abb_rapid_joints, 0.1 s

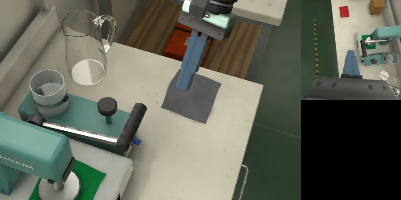R joints 28 79 -68 115 -94 84 7, 414 277 1266, 9 50 -86, 98 -22 -2, 0. Torso joints 778. Camera 316 744 1864, 19 -56 -81, -94 -35 2
MoveAbsJ [27.7,79.1,-68.1,114.8,-93.8,84.1,7.3], vmax, fine, tool0;
g_MoveTo 0.0;
Set_torso [778.3];

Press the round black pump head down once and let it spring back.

MoveAbsJ [31.1,76.2,-72.6,113.7,-101.6,80.9,11.1], vmax, fine, tool0;
